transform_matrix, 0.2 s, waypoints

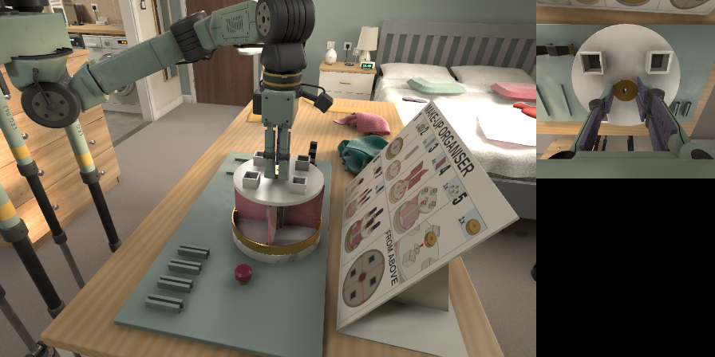R 780 -89 179, 0 0 -100, 1 -100 0, 35. Base. Camera 860 -587 458, -17 84 -52, 98 21 1
matrix: 1.000 0.005 0.000 0.780 0.005 -1.000 0.002 -0.089 0.000 -0.002 -1.000 0.179; gripper: 0.035
base: 0.000 0.000 0.000

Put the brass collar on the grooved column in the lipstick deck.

matrix: 1.000 0.005 0.000 0.780 0.005 -1.000 0.002 -0.089 0.000 -0.002 -1.000 0.175; gripper: 0.001
